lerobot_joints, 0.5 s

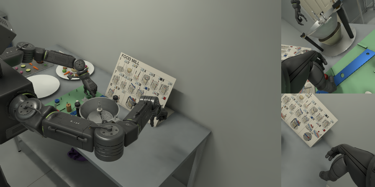R joints 113 79 -122 99 81 -44 20, 534 -418 212, 0 0 -100, 100 9 0, 40, tips 13 13 104, 20 65 105, 5 66 105, -8 34 55, -18 33 50. L joints 76 31 -99 72 120 -51 -67, 548 84 73, -1 0 -100, 2 100 0, 22, tips 13 -15 91, 13 -63 92, 5 -37 62, -8 -34 56, -18 -33 50. Torso joints 840. Base. Camera -224 -929 1063, 62 50 -60, 66 -75 5
{"right_j1.pos": 113.5, "right_j2.pos": 78.6, "right_j3.pos": -122.5, "right_j4.pos": 99.3, "right_j5.pos": 81.1, "right_j6.pos": -44.3, "right_j7.pos": 19.9, "right_grip.pos": 50, "right_thumb_x.pos": 12.8, "right_thumb_y.pos": 13.0, "right_thumb_z.pos": 104.2, "right_index_x.pos": 20.2, "right_index_y.pos": 65.3, "right_index_z.pos": 105.2, "right_middle_x.pos": 5.0, "right_middle_y.pos": 66.0, "right_middle_z.pos": 105.4, "right_ring_x.pos": -8.3, "right_ring_y.pos": 34.0, "right_ring_z.pos": 55.5, "right_little_x.pos": -18.3, "right_little_y.pos": 33.2, "right_little_z.pos": 49.7, "left_j1.pos": 76.2, "left_j2.pos": 31.2, "left_j3.pos": -99.2, "left_j4.pos": 71.6, "left_j5.pos": 119.6, "left_j6.pos": -50.6, "left_j7.pos": -67.1, "left_grip.pos": 28, "left_thumb_x.pos": 13.0, "left_thumb_y.pos": -14.9, "left_thumb_z.pos": 91.0, "left_index_x.pos": 13.5, "left_index_y.pos": -63.5, "left_index_z.pos": 91.6, "left_middle_x.pos": 5.2, "left_middle_y.pos": -36.6, "left_middle_z.pos": 62.4, "left_ring_x.pos": -8.2, "left_ring_y.pos": -33.8, "left_ring_z.pos": 55.6, "left_little_x.pos": -18.0, "left_little_y.pos": -33.0, "left_little_z.pos": 50.3, "t1.pos": 839.8, "forward.pos": 0.0, "left.pos": 0.0, "turn_left.pos": 0.0}

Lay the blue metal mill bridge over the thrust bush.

{"right_j1.pos": 113.4, "right_j2.pos": 78.6, "right_j3.pos": -122.5, "right_j4.pos": 99.3, "right_j5.pos": 81.1, "right_j6.pos": -44.2, "right_j7.pos": 19.9, "right_grip.pos": 50, "right_thumb_x.pos": 12.9, "right_thumb_y.pos": 12.8, "right_thumb_z.pos": 104.2, "right_index_x.pos": 20.2, "right_index_y.pos": 65.3, "right_index_z.pos": 105.2, "right_middle_x.pos": 4.9, "right_middle_y.pos": 66.0, "right_middle_z.pos": 105.4, "right_ring_x.pos": -8.3, "right_ring_y.pos": 34.0, "right_ring_z.pos": 55.6, "right_little_x.pos": -18.2, "right_little_y.pos": 33.2, "right_little_z.pos": 49.8, "left_j1.pos": 71.3, "left_j2.pos": 29.5, "left_j3.pos": -98.5, "left_j4.pos": 66.4, "left_j5.pos": 119.6, "left_j6.pos": -48.8, "left_j7.pos": -71.2, "left_grip.pos": 28, "left_thumb_x.pos": 13.1, "left_thumb_y.pos": -14.9, "left_thumb_z.pos": 91.0, "left_index_x.pos": 12.8, "left_index_y.pos": -63.5, "left_index_z.pos": 91.6, "left_middle_x.pos": 5.2, "left_middle_y.pos": -36.6, "left_middle_z.pos": 62.5, "left_ring_x.pos": -8.2, "left_ring_y.pos": -33.8, "left_ring_z.pos": 55.7, "left_little_x.pos": -17.8, "left_little_y.pos": -33.0, "left_little_z.pos": 50.4, "t1.pos": 840.2, "forward.pos": 0.0, "left.pos": -0.1, "turn_left.pos": 0.0}
